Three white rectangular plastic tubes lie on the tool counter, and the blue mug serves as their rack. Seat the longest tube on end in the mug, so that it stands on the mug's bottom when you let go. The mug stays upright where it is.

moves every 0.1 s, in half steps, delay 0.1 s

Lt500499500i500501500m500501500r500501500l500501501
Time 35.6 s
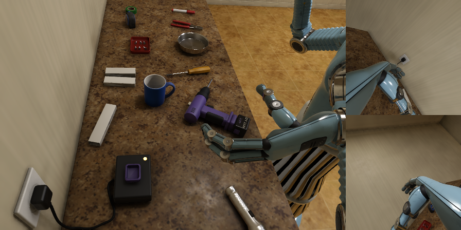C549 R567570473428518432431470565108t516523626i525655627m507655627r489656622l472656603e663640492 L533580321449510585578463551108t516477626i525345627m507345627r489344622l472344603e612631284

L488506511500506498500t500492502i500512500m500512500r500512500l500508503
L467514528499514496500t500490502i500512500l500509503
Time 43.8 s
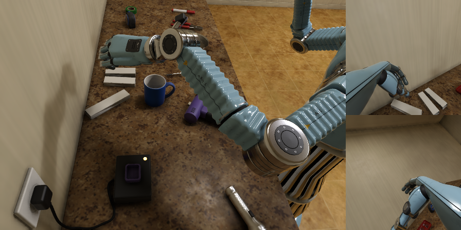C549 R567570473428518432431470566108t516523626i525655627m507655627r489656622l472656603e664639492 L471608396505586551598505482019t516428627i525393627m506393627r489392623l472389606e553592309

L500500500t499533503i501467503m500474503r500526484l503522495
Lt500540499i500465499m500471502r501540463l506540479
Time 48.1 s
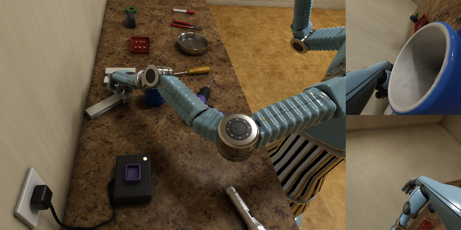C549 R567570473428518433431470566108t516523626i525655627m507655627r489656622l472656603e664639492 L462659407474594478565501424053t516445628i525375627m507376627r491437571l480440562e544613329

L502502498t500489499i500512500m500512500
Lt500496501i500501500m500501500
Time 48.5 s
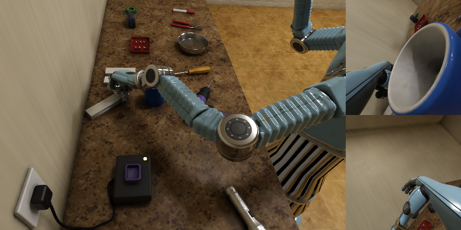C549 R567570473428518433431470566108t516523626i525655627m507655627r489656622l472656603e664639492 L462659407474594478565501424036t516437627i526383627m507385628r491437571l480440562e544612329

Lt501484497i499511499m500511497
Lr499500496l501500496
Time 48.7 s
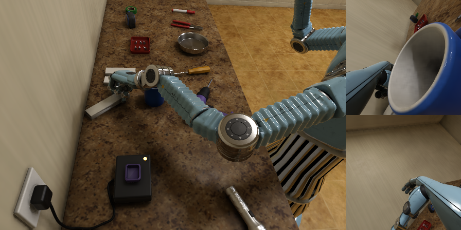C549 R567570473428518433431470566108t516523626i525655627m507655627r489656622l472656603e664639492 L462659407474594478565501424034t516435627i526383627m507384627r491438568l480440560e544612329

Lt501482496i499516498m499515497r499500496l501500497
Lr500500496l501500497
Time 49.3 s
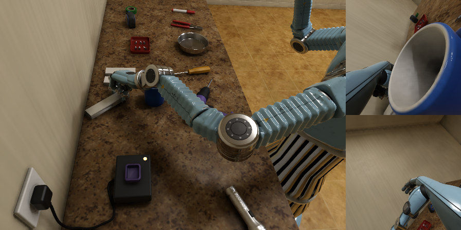C549 R567570473428518432431470566108t516523626i525655627m507655627r489656622l472656603e664639492 L462659407474594478565501424033t516434627i526384628m507385628r491438562l479439554e544612329

L500462498505498495500r499499498l501499497
L502432498514496491500t502485498i498513498m500513497r500499498l500499498
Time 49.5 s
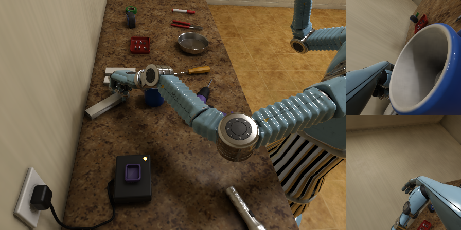C549 R567571473428518432431470566108t516523626i525655627m507655627r489656622l472656603e664640492 L462658406475594478566501425033t516434627i526384628m507385628r491439561l479439553e544612329

L505414497526492486500t502487498i498511498m500512497r500498498l500499498
L509410494529490483500t502486498i498513498m499513497l500499499
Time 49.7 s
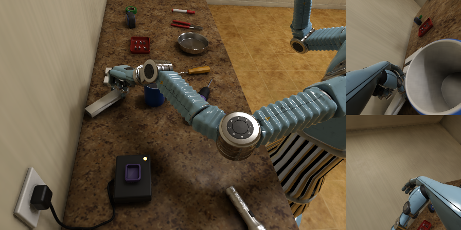C549 R567570473428518432431470565108t516523626i525655627m507655627r489656622l472656603e664639492 L462648406479597485568503426033t516434627i526384628m507385628r491438559l478438551e544607326

L511414493529492483500t501484497i499514498r499498499e505462476
L513420495531492483500t501482496i499515497m499515496r499498499
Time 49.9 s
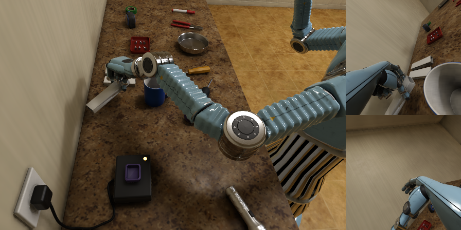C549 R567570473428518432431470565108t516523626i525655627m507655627r489656622l472656603e664639492 L463641406485599493570506429033t517434627i525384628m507385628r491437558l478438551e544605325

L517424494531490483500
L519430494529492483500
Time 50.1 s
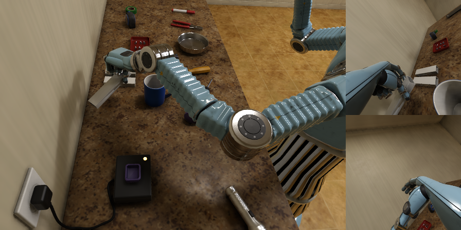C549 R567570473428518432431470565108t516523626i525655627m507655627r489656622l472656603e664639492 L465632406491599505573510432033t516434627i526384628m506385628r490436558l478437551e545601322

L521434493529492483500
L523442493529490483500
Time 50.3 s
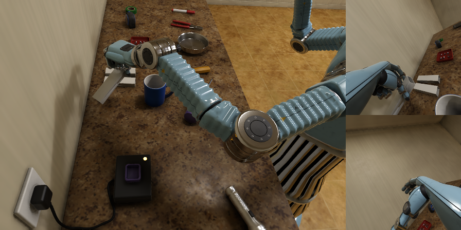C549 R567570473428518432431470565108t516523626i525655627m507655627r489656622l472656603e664639492 L467624406497599516576513436033t516434627i526384628m506385628r490436557l478437551e546599320

L525446494529492483500
L527450494531492483500m500514496
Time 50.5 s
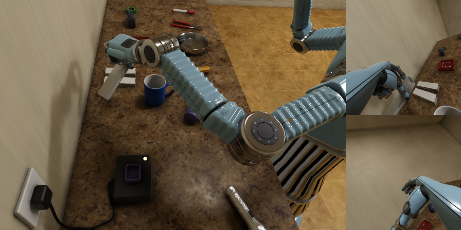C549 R567570473428518432431470565108t516523626i525655627m507655627r489656622l472656603e664639492 L470617406502596527579515441033t516434627i526384628m506385628r490436557l478437551e548597317

L527454494531492483500t502483497
L530462495529492481500t502482497m500515496
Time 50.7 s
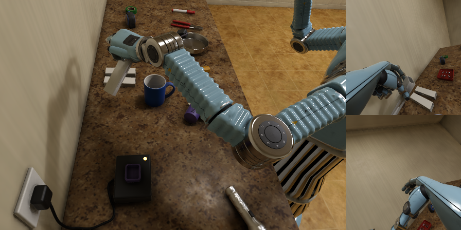C549 R567570473428518432431470565108t516523626i525655627m507655627r489656622l472656603e664639492 L474610406509591542583517446033t516434627i526384628m507385628r490436557l478437551e551595312

L530466495529492481500
L529472493529492483500m499514496
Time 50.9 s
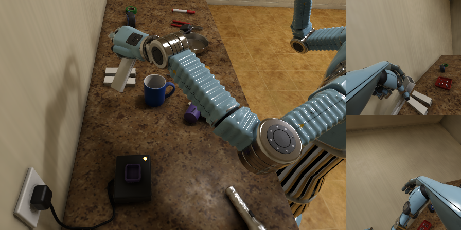C549 R567570473428518432431470565108t516523626i525655627m507655627r489656622l472656603e664639492 L477606406514585552585516451033t516434627i526384628m507385628r490436557l478437551e553594309

L531476493529492483500e524490470
L532482495531492483500m499515496
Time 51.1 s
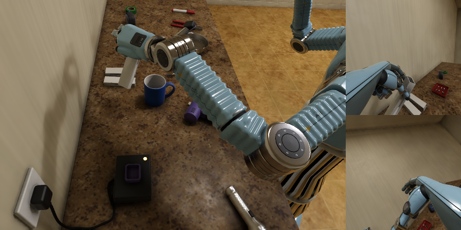C549 R567570474428518432431470565108t516523626i525655627m507655627r489656622l472656603e664639492 L480603405516579559587517454033t516434627i526384628m507385628r490436557l478437551e555594307

L530486495531492483500t502484497i498514498m500514496
L528494496529492483500t502482497i498515498m500515496
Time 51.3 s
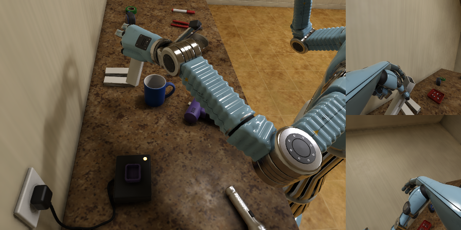C549 R567570473428518432431470565108t516523626i525655627m507655627r489656622l472656603e664640492 L484600405519568571591516461033t516434627i526384628m507385628r490436557l478437551e559594302

L526498496529492483500
L526504496529492483500t501485497i499513497m499513496
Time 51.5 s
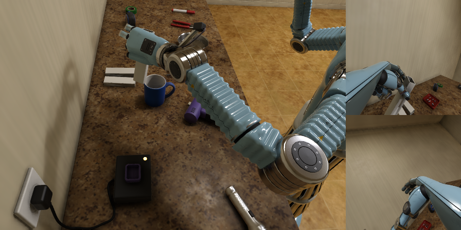C549 R567570473428518432431470565108t516523626i525655627m507655627r489656622l472656603e664640492 L487599405520561577592514464033t517434627i526384628m507385628r490436557l478437551e560595301

L524508497529492483500t501488498i499512498m499512497
L520510497525492484500
